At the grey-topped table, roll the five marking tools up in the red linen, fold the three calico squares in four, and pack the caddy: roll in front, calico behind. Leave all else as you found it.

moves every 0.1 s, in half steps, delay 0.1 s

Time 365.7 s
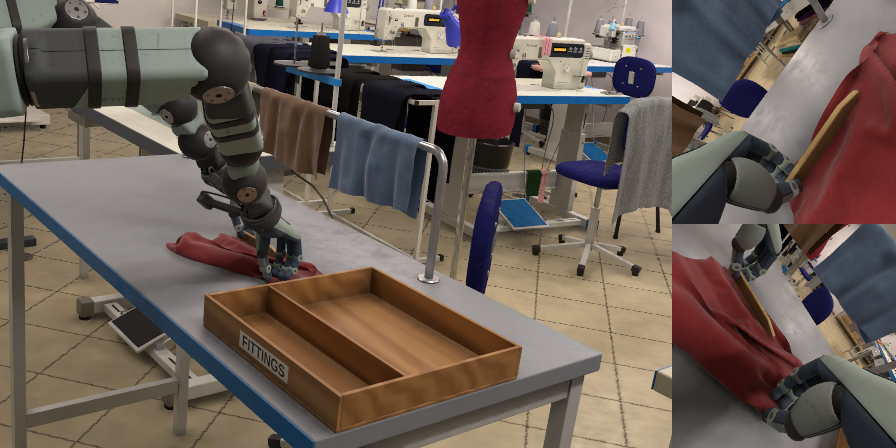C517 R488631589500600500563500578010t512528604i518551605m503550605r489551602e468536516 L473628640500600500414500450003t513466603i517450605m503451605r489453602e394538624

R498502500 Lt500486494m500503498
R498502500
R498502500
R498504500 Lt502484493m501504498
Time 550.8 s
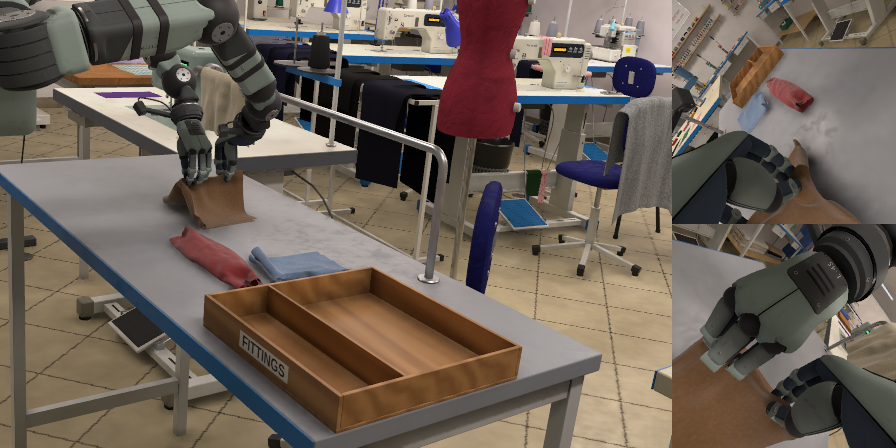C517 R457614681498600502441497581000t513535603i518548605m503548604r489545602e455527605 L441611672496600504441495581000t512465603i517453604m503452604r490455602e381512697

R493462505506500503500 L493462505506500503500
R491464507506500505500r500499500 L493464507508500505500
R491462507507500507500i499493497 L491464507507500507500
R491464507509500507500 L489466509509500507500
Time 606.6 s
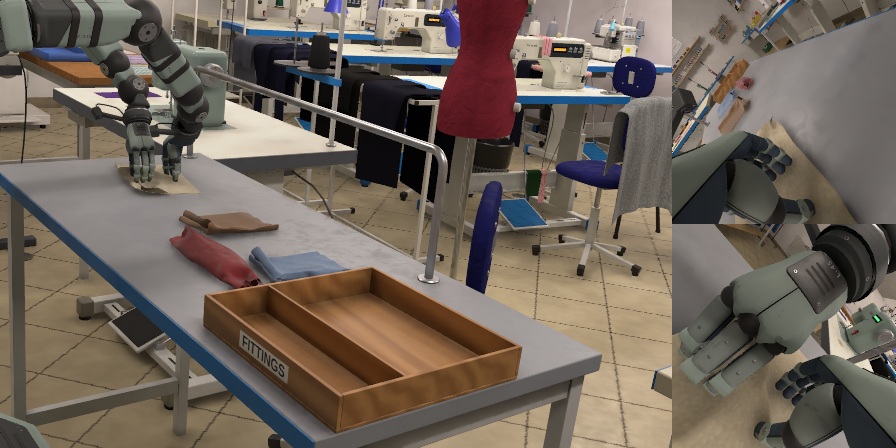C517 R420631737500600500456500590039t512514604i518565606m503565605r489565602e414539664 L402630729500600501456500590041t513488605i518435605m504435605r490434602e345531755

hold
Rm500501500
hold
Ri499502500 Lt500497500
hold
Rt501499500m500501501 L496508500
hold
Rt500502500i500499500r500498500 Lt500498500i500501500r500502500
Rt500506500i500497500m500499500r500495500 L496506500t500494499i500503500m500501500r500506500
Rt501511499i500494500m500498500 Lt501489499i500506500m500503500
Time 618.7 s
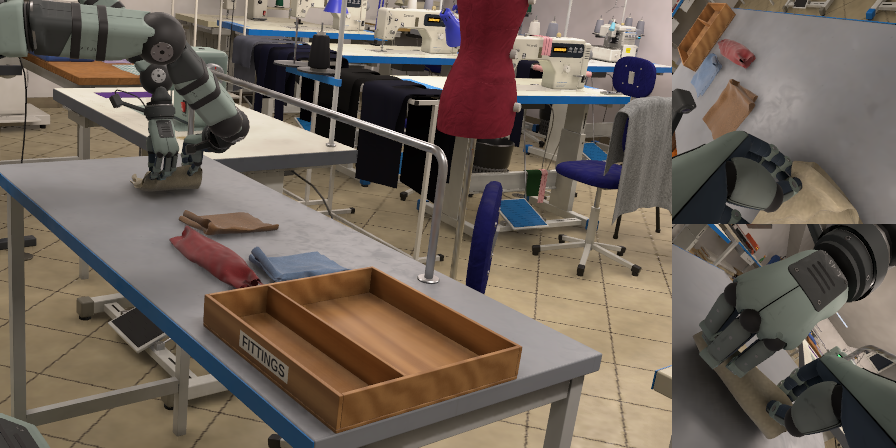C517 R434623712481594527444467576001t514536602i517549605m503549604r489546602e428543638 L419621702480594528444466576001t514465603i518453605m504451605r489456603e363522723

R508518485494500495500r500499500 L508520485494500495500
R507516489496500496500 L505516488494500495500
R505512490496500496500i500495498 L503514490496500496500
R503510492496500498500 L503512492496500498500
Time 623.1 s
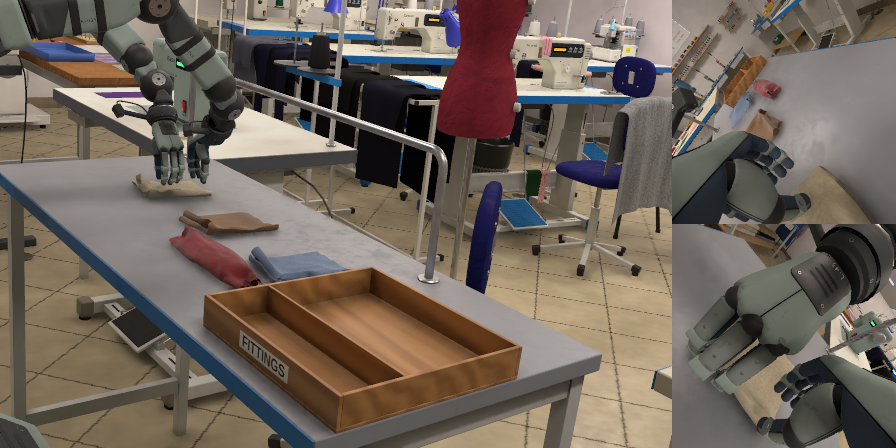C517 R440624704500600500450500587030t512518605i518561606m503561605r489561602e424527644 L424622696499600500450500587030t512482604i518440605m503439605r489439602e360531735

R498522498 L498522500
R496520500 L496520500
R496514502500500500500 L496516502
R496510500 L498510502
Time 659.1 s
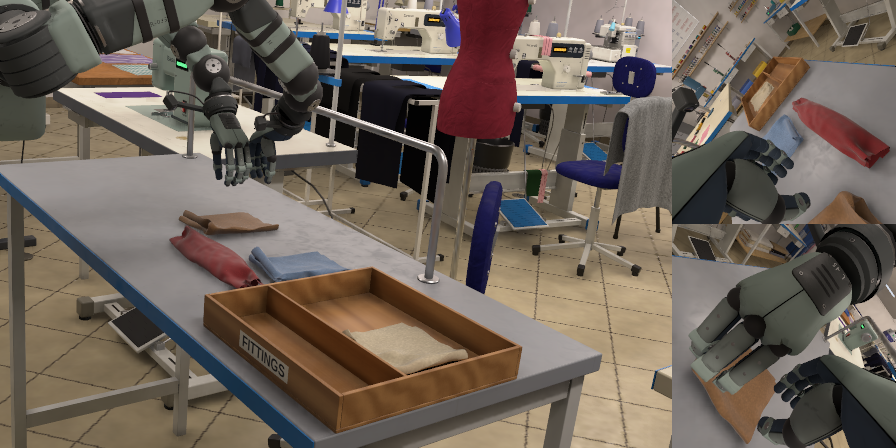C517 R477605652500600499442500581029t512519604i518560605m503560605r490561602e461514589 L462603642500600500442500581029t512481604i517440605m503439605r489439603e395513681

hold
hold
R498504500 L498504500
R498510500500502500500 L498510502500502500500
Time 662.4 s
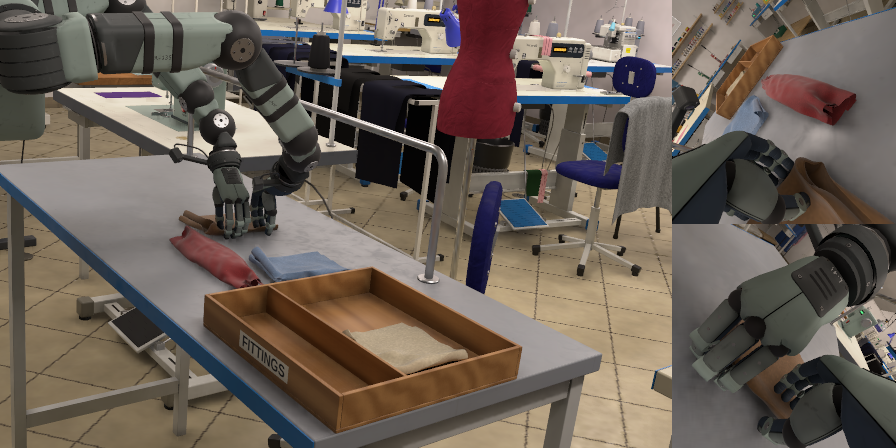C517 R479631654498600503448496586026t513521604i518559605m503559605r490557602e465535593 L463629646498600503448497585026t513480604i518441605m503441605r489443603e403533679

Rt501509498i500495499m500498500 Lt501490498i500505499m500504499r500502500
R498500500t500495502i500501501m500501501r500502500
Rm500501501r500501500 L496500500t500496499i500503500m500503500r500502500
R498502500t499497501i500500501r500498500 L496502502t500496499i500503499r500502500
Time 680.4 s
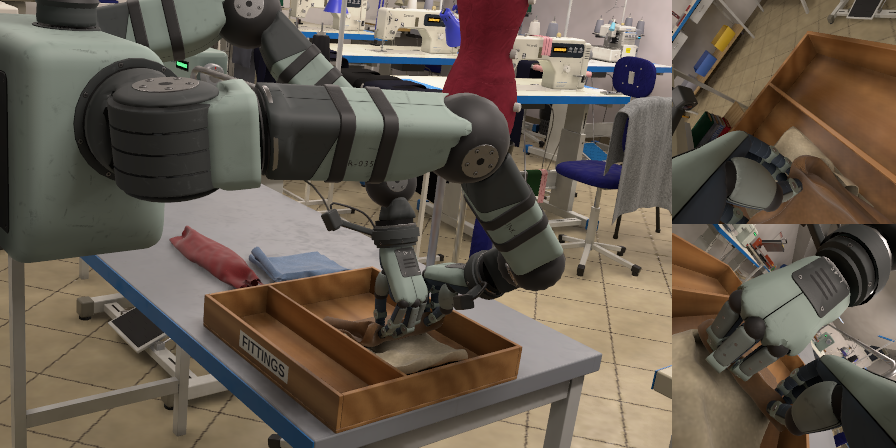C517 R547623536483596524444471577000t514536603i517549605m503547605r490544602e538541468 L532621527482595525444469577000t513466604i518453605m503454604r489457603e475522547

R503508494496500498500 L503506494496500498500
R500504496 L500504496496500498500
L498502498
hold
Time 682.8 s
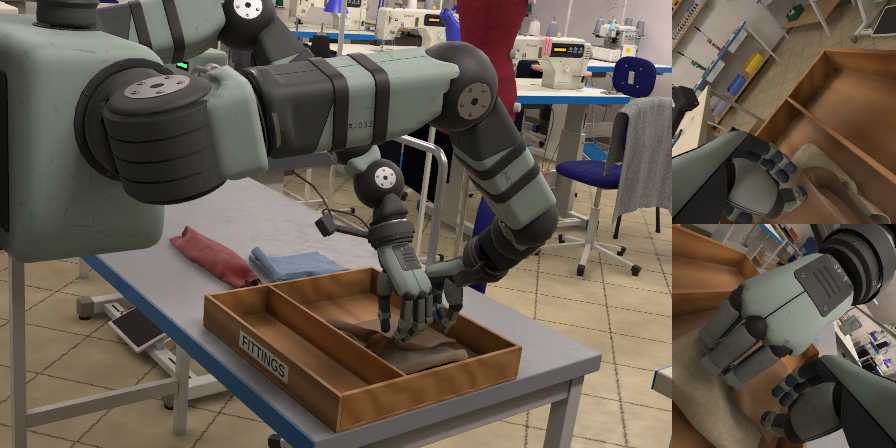C517 R550620533497600504441495581018t512524604i517555605m503555605r490555602e533526475 L535618523496600505441494581016t513475605i518446606m503447605r489446602e471523558

R493472505492500495500t500496500i500504500m500504500r500504500 L493472505494500495500t500504500i500496500m500496500r500496500e488492523
R491472505t500498500i500501500m500501500r500501500 L491474505494500497500t500501500i500499500m500499500r500499500
R489476507498500498500t500496500i500503500m500503500r500503500 L491474509496500498500t500504500i500496500m500496500r500496500
R489476511t500498500m500501500r500501500 L489474511t500501500i500499500m500499500r500499500
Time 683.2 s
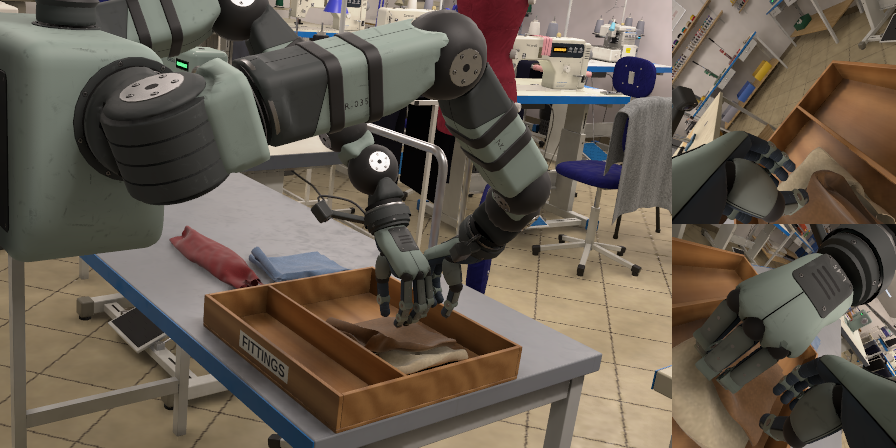C517 R549615534500600500441500581024t512521604i517557605m503558605r490558602e531520476 L534613524499600501441499581021t513478605i518443605m503444605r489443602e468520562

R489476513t500498500i500502500m500502500r500502500 L489476511t500503500i500497500m500497500r500497500
R487474513 L489476511t500501500i500499500m500499500r500499500
R487476511i500501500 L489476513t500502500i500498500m500498500r500498500
R489476511t501499500i500501500m500501500r500501500 L489476513t500501500i500499500m500499500r500499500
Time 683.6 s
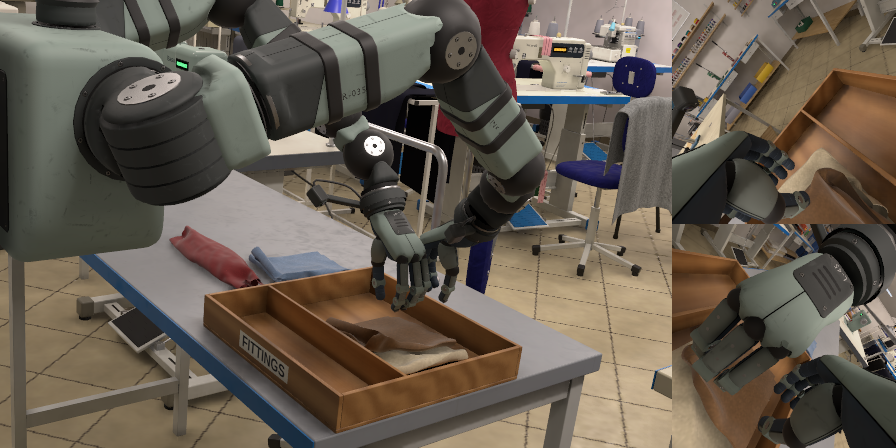C517 R547610537501600500441501581028t512519604i517559605m503560605r489560602e529516477 L532607527500600500441500581026t512480605i518441606m503441605r489441602e465515564

R489478509 L491480511t500502500i500499500m500498500r500499500
R489482507 L491482509m500499500r500499500
R493486507 L491486505
R493490505 L494490503
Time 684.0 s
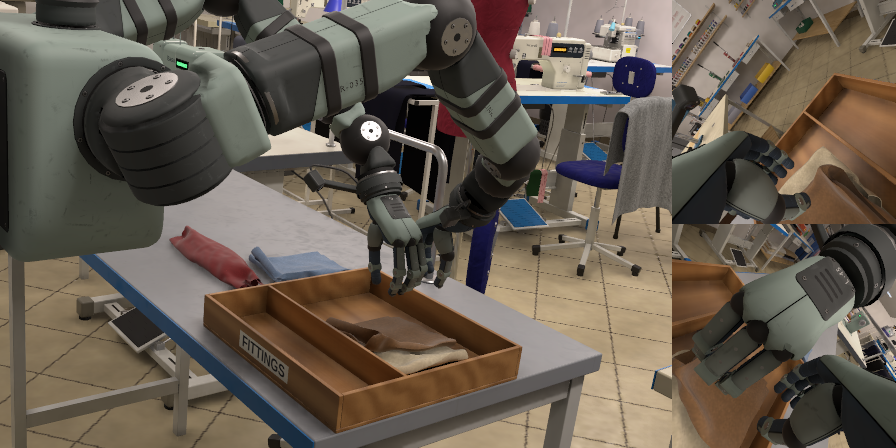C517 R545606539501600500441501581029t513519604i518560605m503560605r489561602e528514478 L530603529500600500441500581029t512482605i518440606m503440605r489439602e463512565

R496494502
L498498502
hold
hold
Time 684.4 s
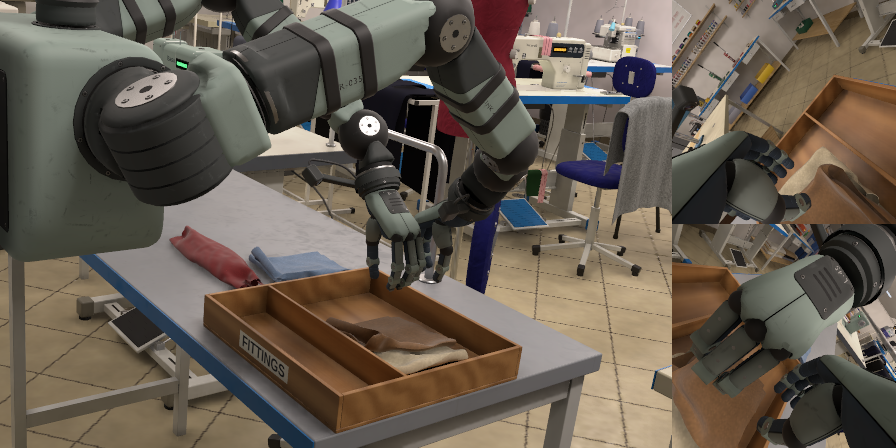C517 R545605539501600500441501581029t513519604i518560605m503560605r489561602e527514478 L530603529500600500441499581029t512482605i518440606m503440605r489439602e463512565

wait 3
R496500498
hold
hold
R498498500
hold
B500503500
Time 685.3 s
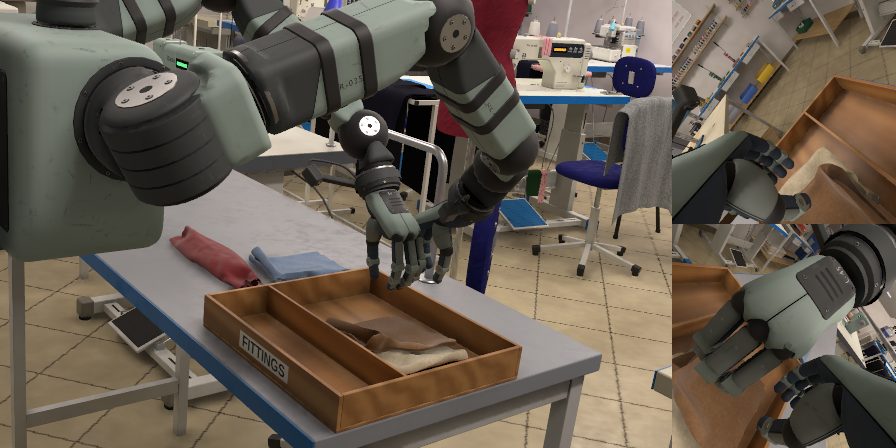C517 R545605539501600500441501581029t513519604i518560605m503560605r489561602e527514478 L530603529500600500441499581029t512482605i518440606m503440605r489439602e463512565

B502511500
B504523500
B506536500
B508547500
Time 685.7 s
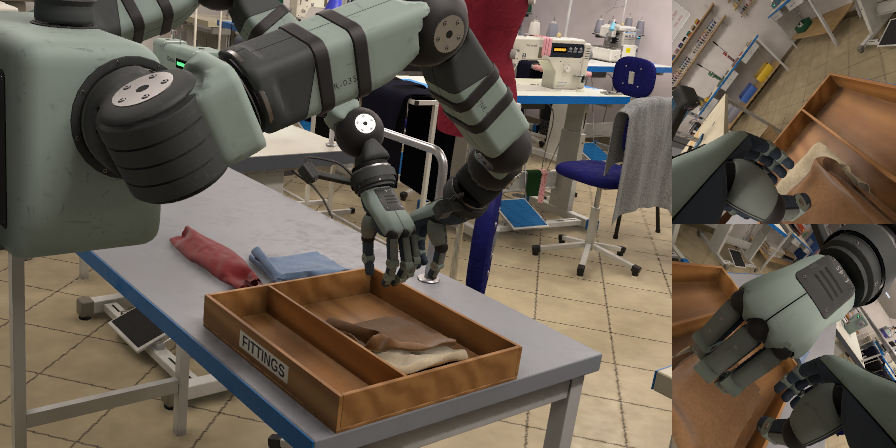C517 R542605546501600500441500581029t513519604i518560605m503560605r489561602e523514486 L527603537499600501441499581029t512482605i518440606m503440605r489439602e459512574

B510554500
B510559500
B510564500
B511564500
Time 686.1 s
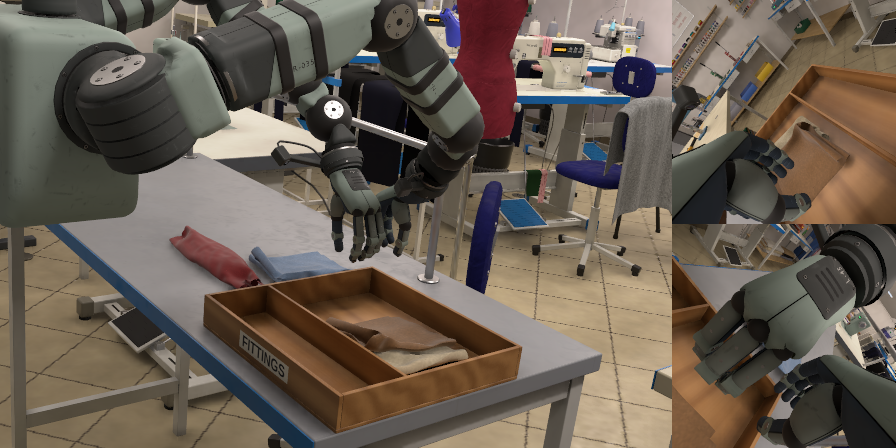C517 R530605570501600500441501581029t513519604i518560605m503560605r489561602e512514509 L515603561499600500441499581029t512482605i518440606m503440605r489439602e447512596

B511561501
B510557501
B508550500
B507541500
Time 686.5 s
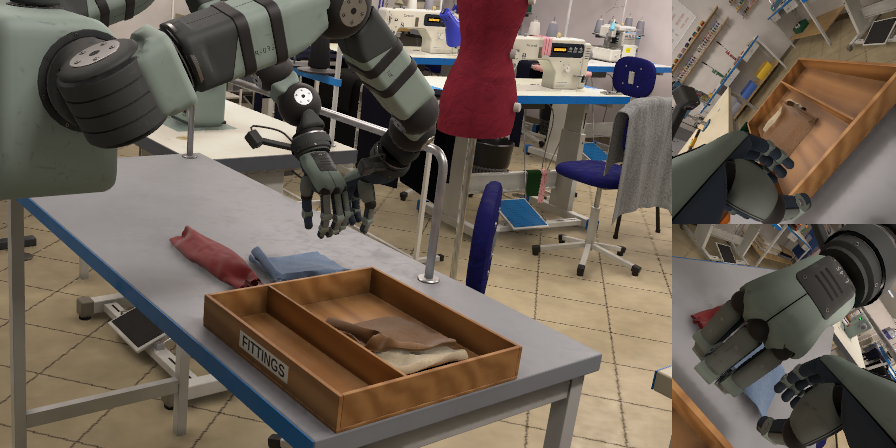C517 R518605593501600499441501581029t513519604i518560605m503560605r489561602e501514531 L503603584500600500441500581029t512482605i518440606m503440605r489439602e436512619

B505530500
B503518500
hold
hold
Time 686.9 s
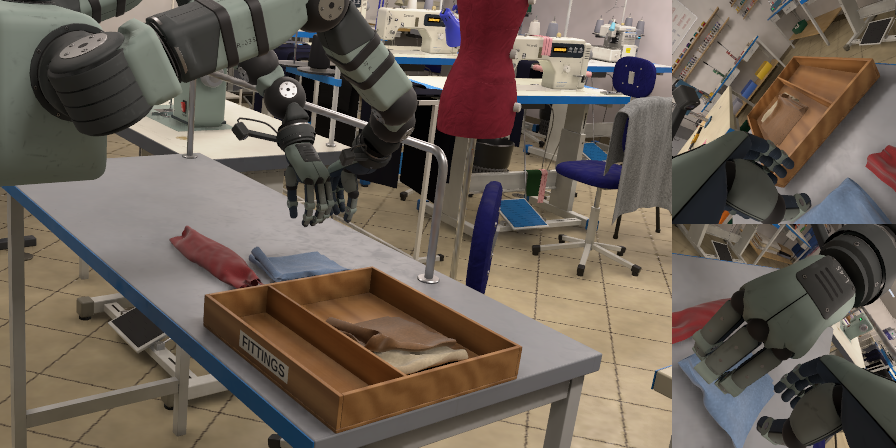C517 R514605601501600499441501581029t513519604i518560605m503560605r489561602e497514539 L499603592500600500441500581029t512482605i518440606m503440605r489439602e432512627

R501504494 L501504494 B500500500
R500510498500502500500 L498510500500502500500
R498516504500504500500 L497516506500504500500
R500520504502506500500 L497522506500504500500
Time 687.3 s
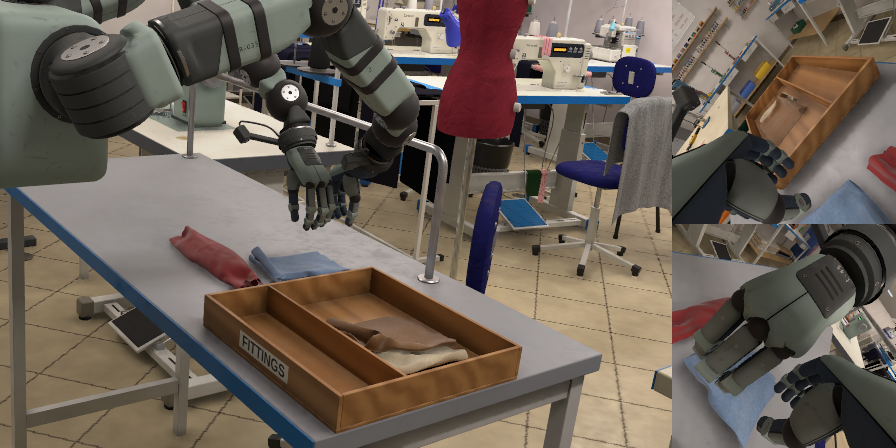C517 R515607601501600500442501581029t513519604i518560605m503560605r489561602e497515540 L500605591499600501442499582029t512482605i518440606m503440605r489439602e433513627

R504526498504506502500 L498528502502506500500
R505532494502506502500 L500532498502508500500
R505534494502508502500 L502534498502508500500
R504536496502508500500 L500534502502508500500
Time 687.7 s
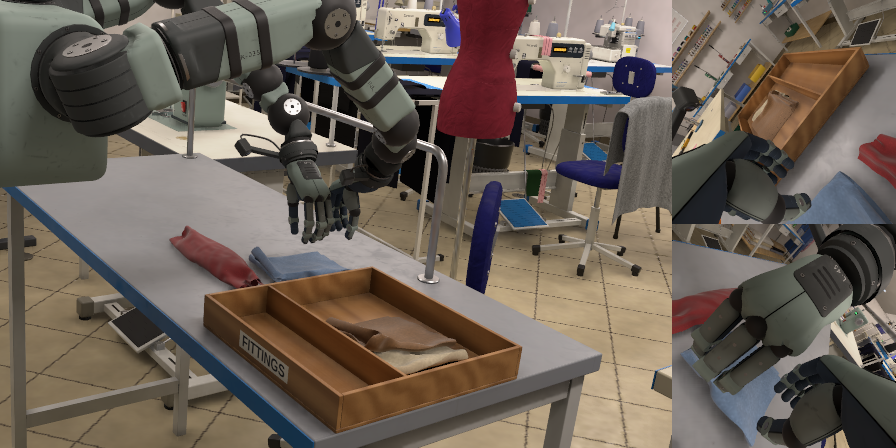C517 R516614600499600501446498584029t513519604i518560605m503560605r489561602e500520540 L500612592499600502447498585029t512482605i518440606m503440605r489439602e436519626

R504536498504508500500 L498536502502508500500
R504534498504508502500 L500536502502506500500
R502534498502506502500 L500534502500504500500
R500534498 L498532500
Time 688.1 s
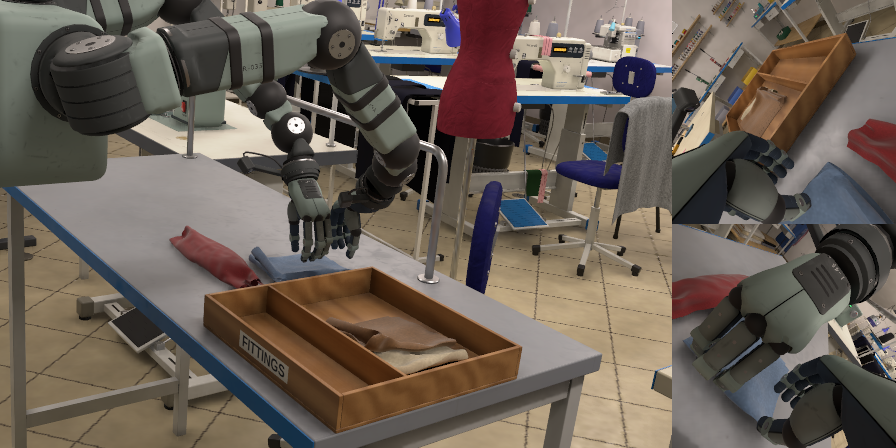C517 R517622600498600503451496587029t513519604i518560605m503560605r489561602e502527539 L501620592499600503451497587029t512482605i518440606m503440605r489439602e439525625

R498530500 L496530500500502500500
R496526500 L496526500
R496522500 L498522500
R498516500 L498518500
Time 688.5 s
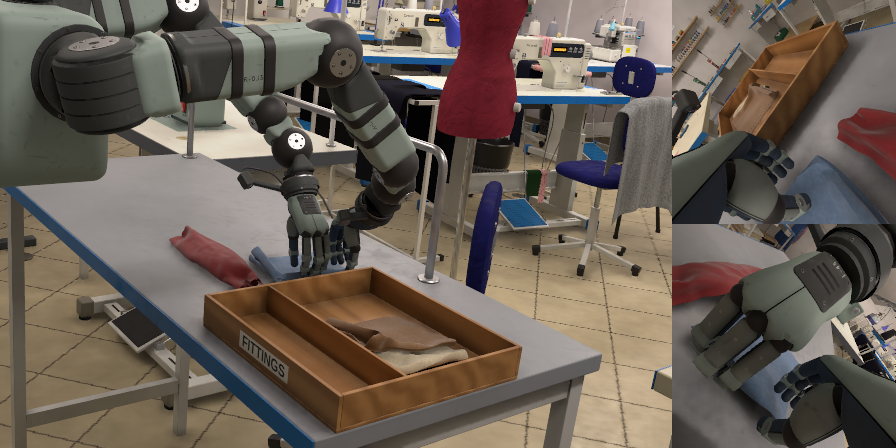C517 R518628600498600503451496587029t513519604i518560605m503560605r489561602e502532540 L501626592498600503452497587029t512482605i518440606m503440605r489439602e440530625

R496512500 L498512500
R496508500 L496508500
R498504500 L496504500
R498500500
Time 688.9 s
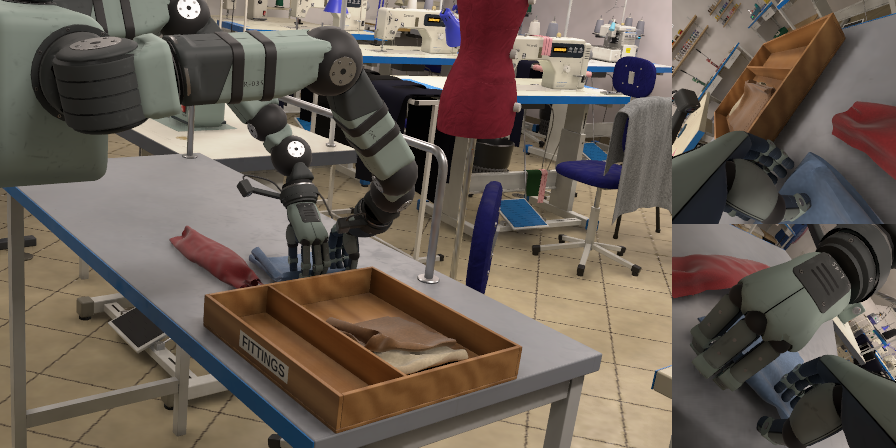C517 R518630600498600503451496587029t513519604i518560605m503560605r489561602e503534540 L501628592499600503452497587029t512482605i518440606m503440605r489439602e441532625

hold
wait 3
R496500500 L498500500
R496502500 L498504500
R496504500
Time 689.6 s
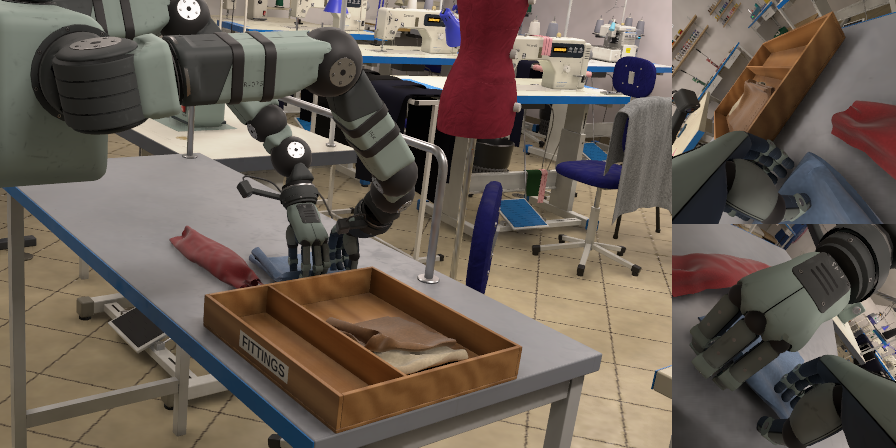C517 R517631600498600503451496587029t513519604i517560605m503560605r489561602e503534540 L501629592499600503452497587029t512482605i518440606m503440605r489439602e441532624

R498502500r500499500 L498502500t500499500i500501500m500501500r500501500
Rt500504500i500497500m500499500r500495500 L498502502
R496502500t500501500i500499500r500498500 L496504502t500498500i500502500m500502500r500502500
R496502502t500502500i500499500r500497500 L496504502t501496499i500503499r500505500
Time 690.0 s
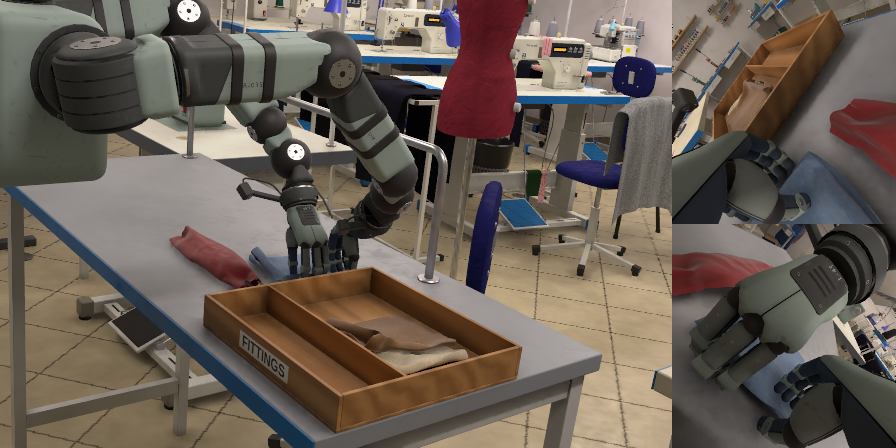C517 R517631600498600504451496587026t513521604i517559605m503560605r489558602e503535540 L501629592499600503452497587028t512481605i518441606m503441605r489440602e441533624

Rt500505499i500496499m500498499r500496500 L496504502t500498500i500502500m500502500r500502500
R498500500t500501500i500498500m500498500r500499500 Lt501497500i500502500r500504500
R498500500t500502500m500499500r500497500 L496504502t501494499i500503499m500502499r500504500
Rt500505499i500497500m500498500r500498500 Lt501489498i500506499m500503499r500505500
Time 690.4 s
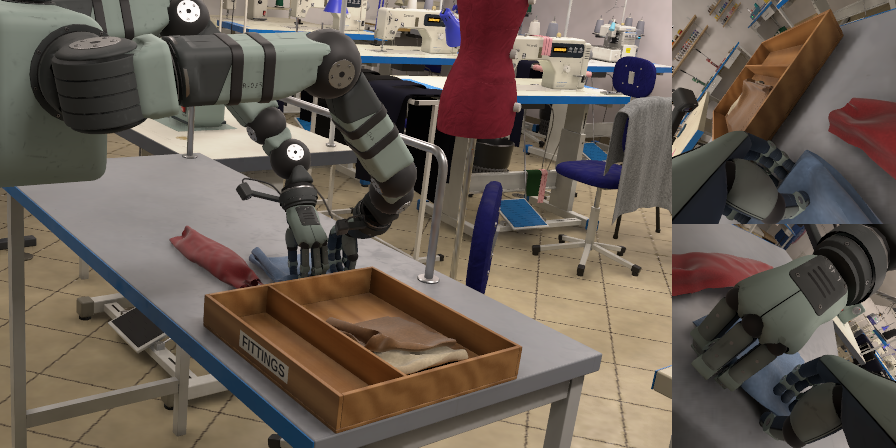C517 R517631600498600504451496587022t513523604i517557605m503558605r489556602e503535541 L501629593499600503452497587023t513479604i518444605m503442605r489444602e441533625

R498502500t500500501i500499500m500498500r500501500 Lt500499500i500501500m500502500r500499500
R498502500t500501500i500499500m500499500r500499500 L498502500t500501500m500500501r501500500
R498500500t500505499i500497499m500498500r500497500 Lt500497500i500501500m500502500r500503500
R498500500t501510497i500494499m500497499 L496502500t501493498i500504499m500503499
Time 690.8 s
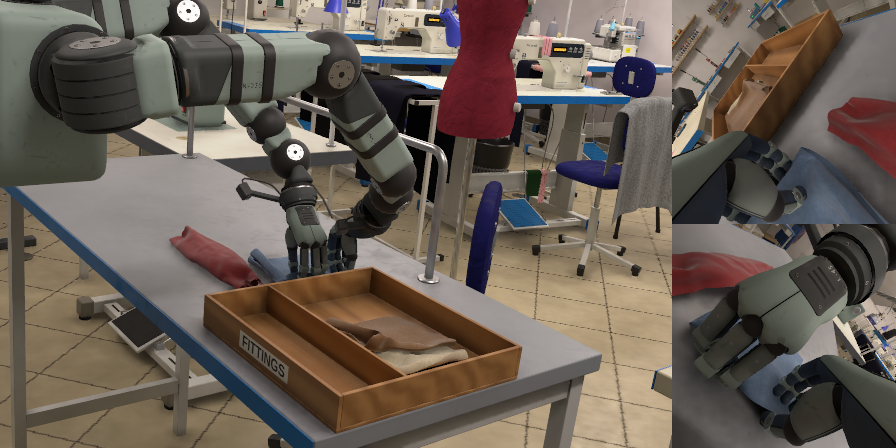C517 R517631601498600504451496587018t513525604i517555605m503556605r489554602e502535541 L501630593499600503452497587017t513475603i518446605m503444605r490446602e441533625

Li500505499
Rr500498500 L496502502t501493498i500504499m500502499r500502500
R498500500m500498500 Lt500497500m500501500r500502500
Rt499501500r500498500 Lt500499500i500501500
R496500500t499499501m500499500 L496502500t499502501
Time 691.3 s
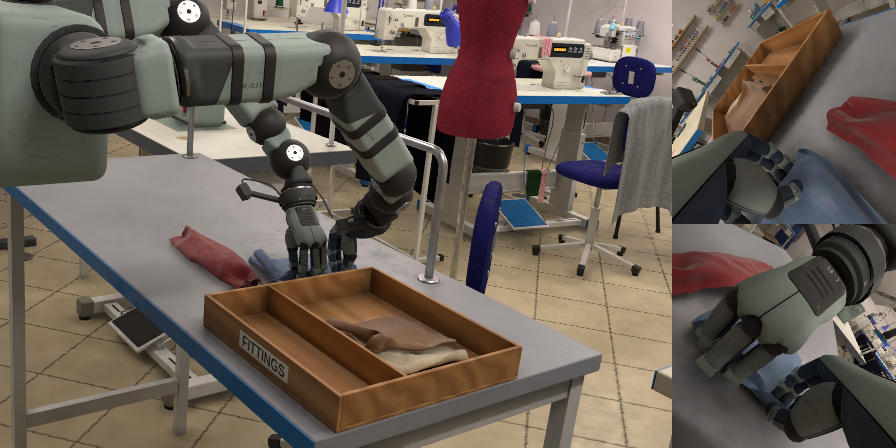C517 R517631601498600504451496587006t513533602i517550604m503552604r489550602e502535541 L500630593499600503452497587006t513468602i518450604m503447604r489450602e441533625

Rt499498501i500500501 Lt499503501i500500501r500502500
Rt500497502i500501501m500501501r500499500 Li500499501
R498502500t500497502r500499500 Lt500504502m500500501
R498502500t500497501
Rt500498500i500502500r500501500 L498504502t500504501i500498500r500499500
Rt500497500r500503500 Lt500504501i500498500r500497500
R496500502i500502501m500499501r500504500 L496502504t499505501r500496500
Rt500499501m500499500r500502500 Lt499503501m500501500r500498500
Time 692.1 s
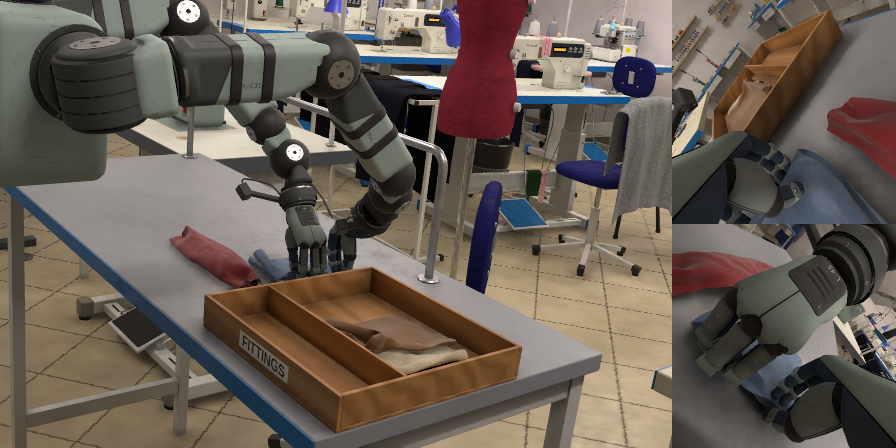C517 R517631601498600504451496587012t513528604i517551604m503553605r489550602e502535541 L500630593499600503452497587009t513470603i518449605m503448605r489450603e441533625

Rt500501500i500502501r500498500 Lt500500501i500501500r500503500
R496502502t500507498i500499499m500499499r500496500 L496504504t500495499i500504499m500502499
Rt501511497i500496499m500497499r500495500 L496502504t501492498i500506499m500503499r500504500
R498500502t501510497 Lr500503499
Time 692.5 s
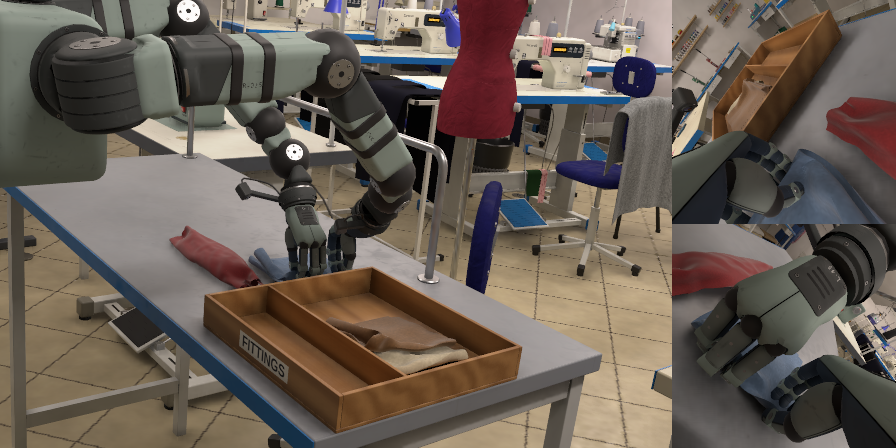C517 R517631601498600504451496587008t513530603i517549604m503552605r489549603e502535541 L500630593499600503452497587006t513468603i518450605m503449605r489451603e441533625

hold
R498500500 Lt500495499i499504499m500502500r500503499
Rt500504499i500497499m500499500 L496502502
hold
R496500502m500499500r500499500 Lt501494498i500505498m500502499r501503500
Rt500504499m500499500
